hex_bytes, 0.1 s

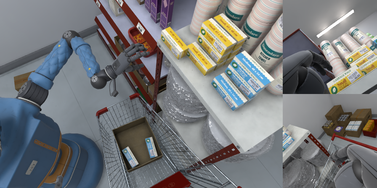R -188 624 -2, 23 48 85, 83 36 -42, 96, tips 17 -13 122, 29 106 123, 6 107 125, -18 107 121. L -9 744 519, 87 25 42, -21 97 -13, 74, tips 17 -2 124, 28 -92 125, 6 -92 125, -17 -92 121. Camera 1948, -2 90 43, 100 2 0

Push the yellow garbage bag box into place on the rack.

done
